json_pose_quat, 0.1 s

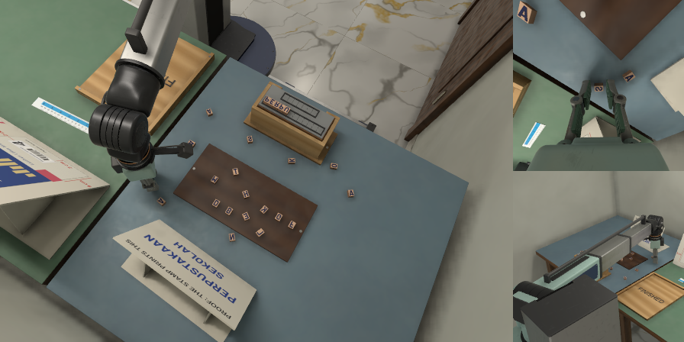R 309 -843 26, 0 0 -100, 68 -73 0, 26. Camera 603 -979 743, -13 36 -92, 86 50 7
{"arm": {"position": [0.309, -0.843, 0.026], "rotation": [0.001, -0.931, -0.365, 0.001], "gripper": 0.026}}

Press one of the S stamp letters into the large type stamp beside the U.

{"arm": {"position": [0.310, -0.843, 0.020]}}
